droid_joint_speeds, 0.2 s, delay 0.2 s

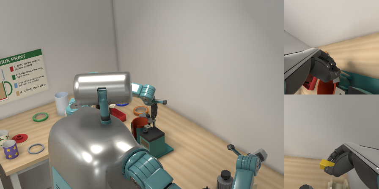R joints 25 61 -9 115 61 -52 55, 538 -301 242, 29 59 -76, 95 -25 17, 19, tips 16 29 125, 21 62 126, 4 63 125. L joints 99 53 -99 109 53 -92 105, 525 316 174, 0 0 -100, -68 -73 0, 20, tips 15 -30 124, 24 -64 126, 6 -65 126. Torso joints 324. Base. Camera -453 -963 1172, 51 72 -47, 80 -60 -5

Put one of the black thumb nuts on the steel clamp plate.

[0.00, 0.00, 0.00, 0.00, 0.00, 0.00, 0.00, 0.96, 0.000, 0.000, 0.000, 0.000, 0.000, 0.000, 0.000, 0.000, 0.000, -0.04, -0.03, -0.01, 0.00, -0.03, 0.00, 0.05, 0.95, 0.000, 0.000, 0.000, 0.000, 0.000, 0.000, 0.000, 0.000, 0.000, 0.001, 0.000, 0.000, 0.00]
